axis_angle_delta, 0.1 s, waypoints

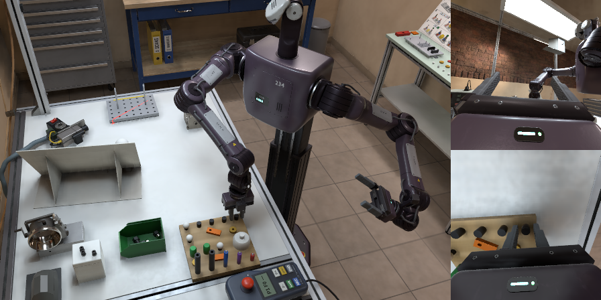R 393 65 35, 0 0 -100, -82 57 0, 32. L 251 445 318, 45 -69 57, -84 -55 0, 110. Base. Camera 1277 654 1282, -61 -45 -65, -62 79 3

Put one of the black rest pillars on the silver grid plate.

right position: 0.0 0.0 0.1; rotation: 0.67 -0.73 0.15 0.2
left position: 0.0 0.0 0.0; rotation: 0.54 0.82 -0.19 0.2
base: 0.0 0.0 0.0
